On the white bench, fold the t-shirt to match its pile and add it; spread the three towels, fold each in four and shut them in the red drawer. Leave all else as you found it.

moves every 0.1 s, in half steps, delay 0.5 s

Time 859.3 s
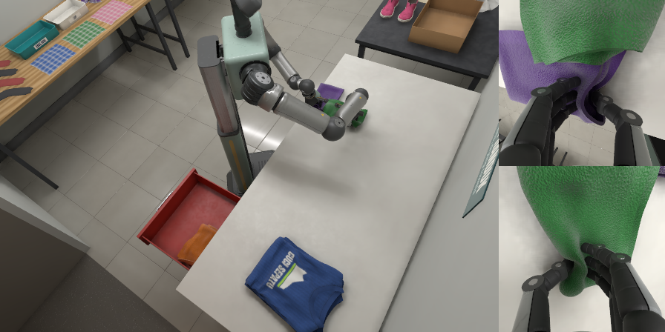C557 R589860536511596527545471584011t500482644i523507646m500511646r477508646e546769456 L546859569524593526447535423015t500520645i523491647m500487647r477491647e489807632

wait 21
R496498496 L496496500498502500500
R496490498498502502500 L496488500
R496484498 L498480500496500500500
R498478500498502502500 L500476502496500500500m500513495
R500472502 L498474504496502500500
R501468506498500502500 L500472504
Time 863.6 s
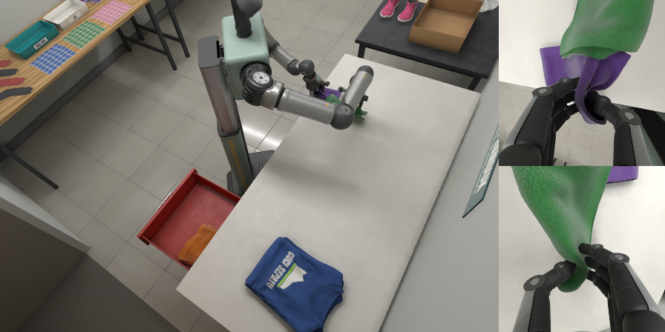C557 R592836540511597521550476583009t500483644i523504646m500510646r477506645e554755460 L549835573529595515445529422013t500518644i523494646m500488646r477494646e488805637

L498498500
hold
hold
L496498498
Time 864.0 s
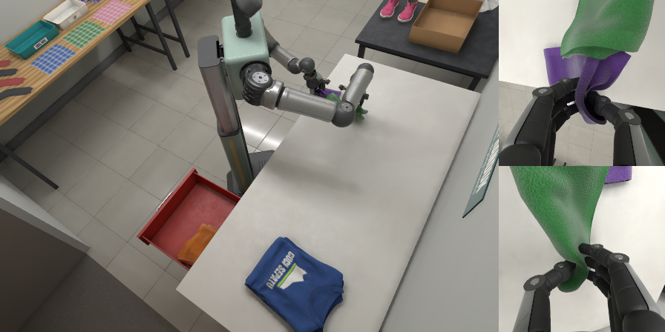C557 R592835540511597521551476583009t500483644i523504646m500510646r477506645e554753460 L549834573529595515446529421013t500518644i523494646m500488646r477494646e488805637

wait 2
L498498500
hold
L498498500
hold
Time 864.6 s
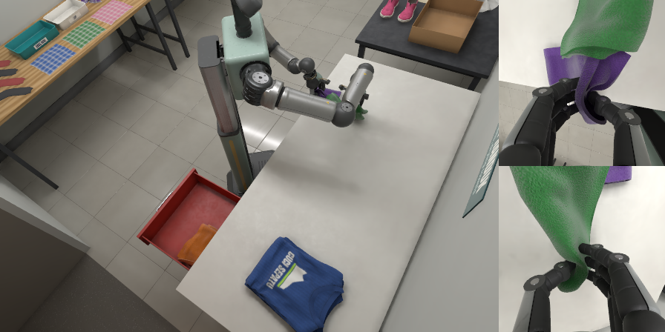C557 R592835540511597521551476583009t500483644i523504646m500510646r477506645e554753460 L549834573529595515446529421013t500518644i523494646m500488646r477494646e488805637

R498490500e502492504 L498490500e500492498
R498476500e502478504 L498476500e500478500
R498462500e502464504 L498462500e500466498
R496450500e502458502 L496452500e500460498
R496444500e502452502 L496444498e502458496
R498450500e502454504 L498450498e500458496
R500454498e502456504 L498454500e500458498
R498454500e502458504 L498456500e500458500
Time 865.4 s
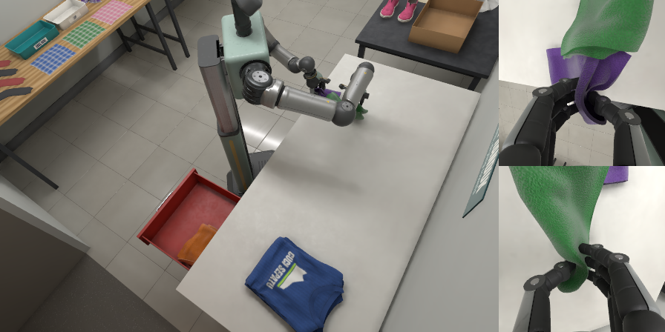C557 R593830540510597521551476583009t500483644i523504646m500510646r477506645e554749460 L549830573529595515446529421013t500518644i523494646m500488646r477494646e488801637

R498454500e502458504 L498456500e500458498
R498458500e502458504 L496456500e498460498
R498458500e502458504 L496456500e498460498
R498460500e500460504 L498462500e496460500
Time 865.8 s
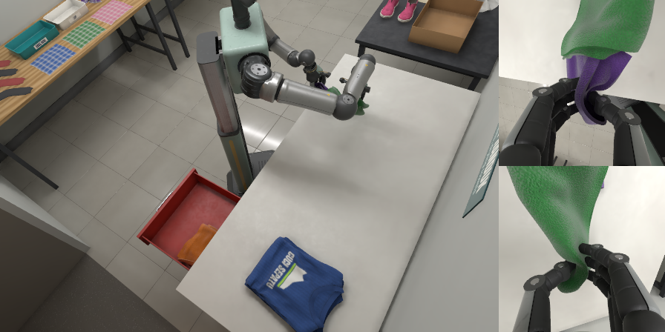C557 R592820540510597521551476583009t500483644i523504646m500510646r477506645e554739460 L549819573529595515446529421013t500518644i523494646m500488646r477494646e489791637

R498472500e500468504 L498474500e492464499
Le494482499
L498496500
hold
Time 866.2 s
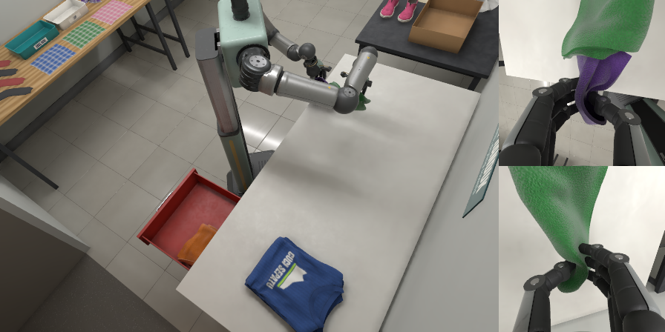C557 R593810540511597521551476583009t500483644i523504646m500510646r477506645e554730460 L549809573529595515446529421013t500518644i523494646m500488646r477494646e489782637

R498496500
hold
hold
hold
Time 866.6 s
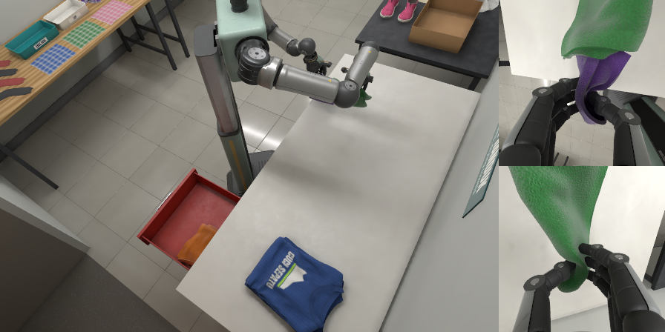C557 R593807540511597521551476583009t500483644i523504646m500510646r477506645e554726460 L549806573529595515446529421013t500518644i523494646m500488646r477494646e488777637

hold
hold
hold
hold
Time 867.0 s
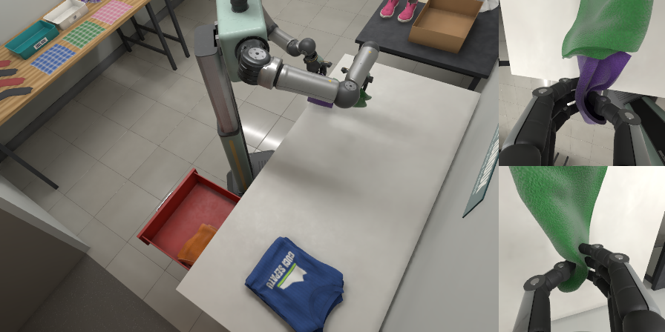C557 R593807540511597521551476583009t500483644i523504646m500510646r477506645e554726460 L549806573529595515446529421013t500518644i523494646m500488646r477494646e488777637

hold
hold
hold
hold
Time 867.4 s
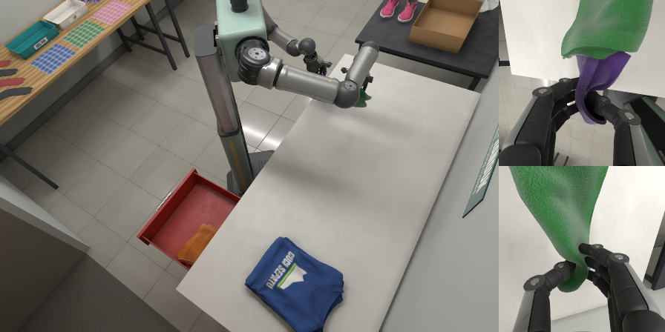C557 R593807540511597521551476583009t500483644i523504646m500510646r477506645e554726460 L549806573529595515446529421013t500518644i523494646m500488646r477494646e488777637

hold
hold
hold
hold
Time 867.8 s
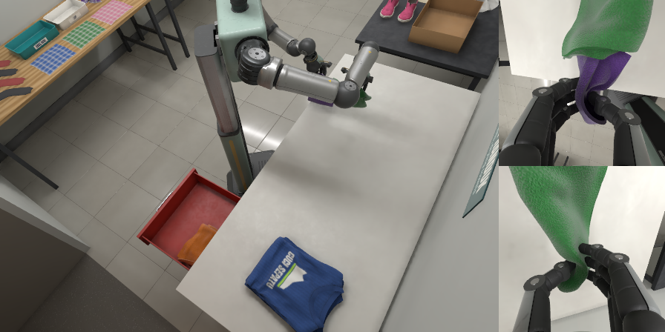C557 R593807540511597521551476583009t500483644i523504646m500510646r477506645e554726460 L549806573529595515446529421013t500518644i523494646m500488646r477494646e488777637

hold
hold
hold
hold
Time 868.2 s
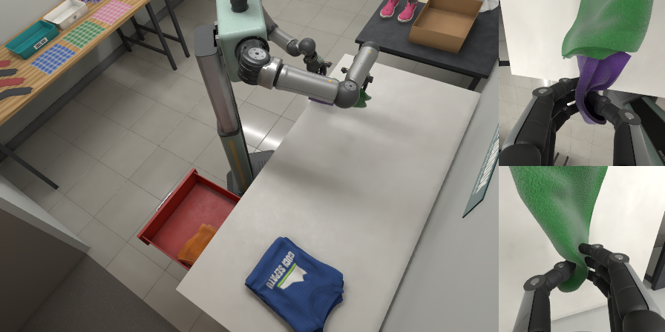C557 R593807540511597521551476583009t500483644i523504646m500510646r477506645e554726460 L549806573529595515446529421013t500518644i523494646m500488646r477494646e488777637

hold
hold
hold
hold
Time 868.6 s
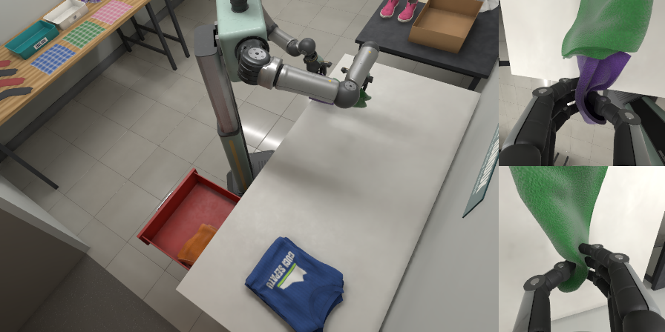C557 R593807540511597521551476583009t500483644i523504646m500510646r477506645e554726460 L549806573529595515446529421013t500518644i523494646m500488646r477494646e488777637

hold
hold
hold
hold
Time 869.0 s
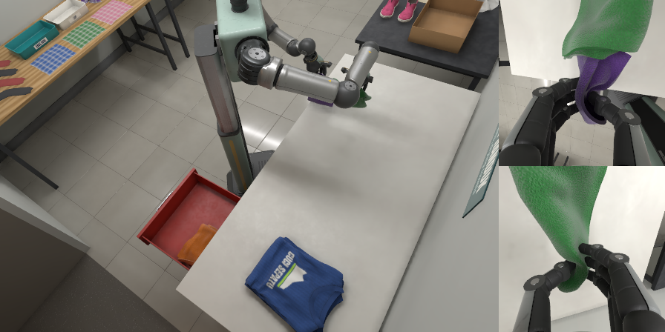C557 R593807540511597521551476583009t500483644i523504646m500510646r477506645e554726460 L549806573529595515446529421013t500518644i523494646m500488646r477494646e488777637

hold
hold
hold
hold
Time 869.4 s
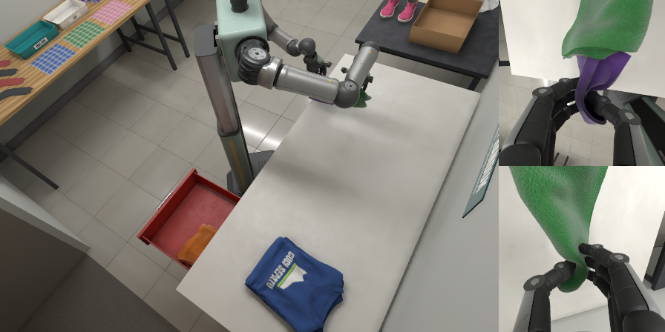C557 R593807540511597521551476583009t500483644i523504646m500510646r477506645e554726460 L549806573529595515446529421013t500518644i523494646m500488646r477494646e488777637

hold
hold
hold
hold
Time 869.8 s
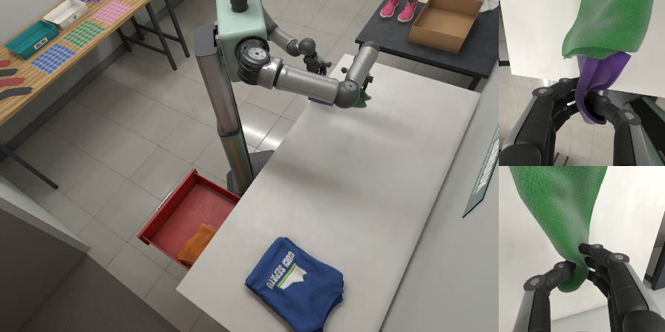C557 R593807540511597521551476583009t500483644i523504646m500510646r477506645e554726460 L549806573529595515446529421013t500518644i523494646m500488646r477494646e488777637

hold
hold
hold
hold
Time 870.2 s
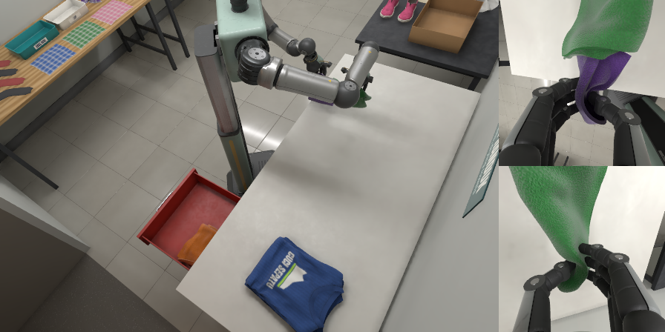C557 R593807540511597521551476583009t500483644i523504646m500510646r477506645e554726460 L549806573529595515446529421013t500518644i523494646m500488646r477494646e488777637

R498496496500506500500 L502498502500504500500
R499496492500510500500 L508498505500508500500
R497498490500514500500 L511498507500508500500
R497498490500516500500 L511500507500510500500
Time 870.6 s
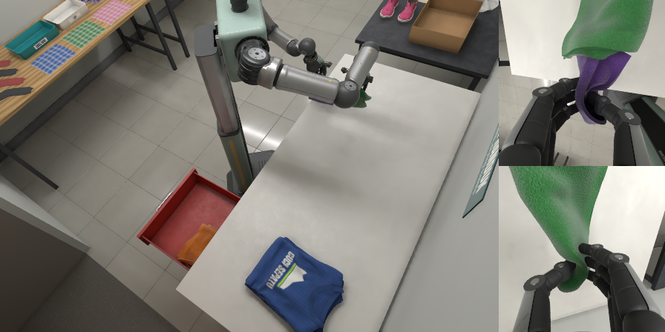C557 R593807540511597521551476583009t500483644i523504646m500510646r477506645e554726460 L549806573529595515446529421013t500518644i523494646m500488646r477494646e488777637

R499496488500516498500 L513500507502510500500
R499496488502518498500 L515498507502512500500
R497496488502520500500 L519498508502514500500
R499498486500522500500 L521498508502514500500
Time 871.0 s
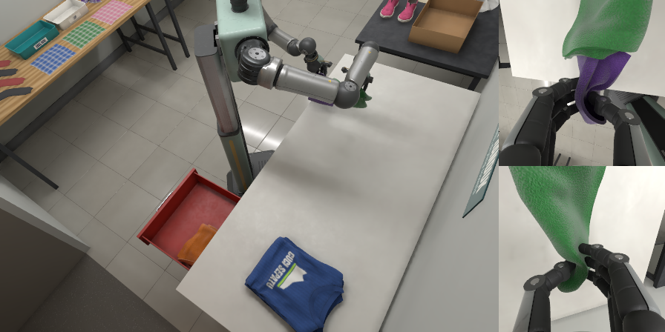C557 R593807539512597521556476579009t500483644i523504646m500510646r477506645e554726459 L551806574529595514442529424013t500518644i523494646m500488646r477494645e487778637

R497498488500522500500e501490494 L521498508502514500500
R497498488502524500500e503482492 L523498510502516500500
R497496488502524498500e501488490 L525498510502516500500
R495498488502526498500t500520491e499498494 L525498510502516500500
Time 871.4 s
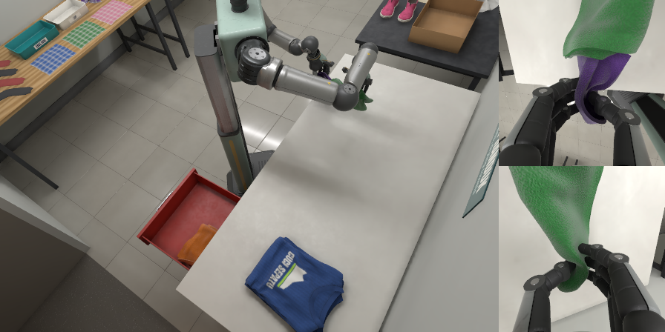C557 R593806537515597520566475571009t500483643i523504646m500510647r477505645e553727457 L555806576530595512435529430013t500518644i523494645m500488646r477494645e485779635

R495498486502526500500 L525498508502516500500
R495498488500526500500 L528496507502516500500
R495498490500526498500 L530496507502518500500
R495496491502526498500e500494496 L530498507502518500500
